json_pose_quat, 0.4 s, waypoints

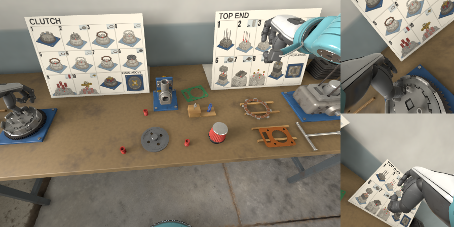R 577 -305 1052, 45 -5 -89, 89 -6 46, 18, tips 17 23 106, 17 70 108, 6 43 74. L 591 503 836, -5 -12 -99, -100 2 5, 13, tips 17 -27 106, 18 -67 107, 6 -43 74. Base. Camera 164 -5 1301, 61 -4 -79, -7 -100 0
{"right": {"position": [0.577, -0.305, 1.052], "rotation": [0.178, 0.711, 0.663, 0.152], "gripper": 0.018, "thumb": [0.017, 0.023, 0.106], "index": [0.017, 0.070, 0.108], "middle": [0.006, 0.043, 0.074]}, "left": {"position": [0.591, 0.503, 0.836], "rotation": [0.061, 0.701, -0.710, 0.025], "gripper": 0.013, "thumb": [0.017, -0.027, 0.106], "index": [0.018, -0.067, 0.107], "middle": [0.006, -0.043, 0.074]}, "base": [0.000, 0.000, 0.000]}

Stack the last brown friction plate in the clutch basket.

{"right": {"position": [0.575, -0.309, 1.024], "rotation": [0.157, 0.646, 0.735, 0.135], "gripper": 0.019, "index": [0.016, 0.070, 0.108]}, "left": {"position": [0.590, 0.491, 0.873], "rotation": [0.043, 0.704, -0.708, 0.035], "index": [0.018, -0.067, 0.108]}}
